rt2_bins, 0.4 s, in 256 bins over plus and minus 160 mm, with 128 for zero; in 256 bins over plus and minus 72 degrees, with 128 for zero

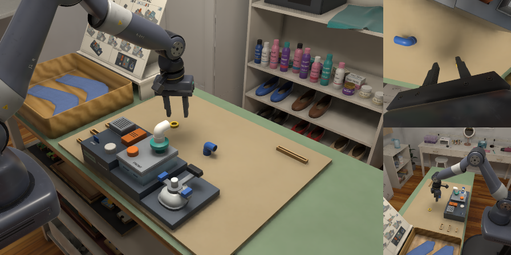R 586 -54 109, 8 -1 -100, -58 81 -5, 43. Base. Camera -69 -800 716, 57 60 -56, 71 -70 -2

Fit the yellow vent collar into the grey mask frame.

0 156 173 86 128 137 144 156 128 128 128
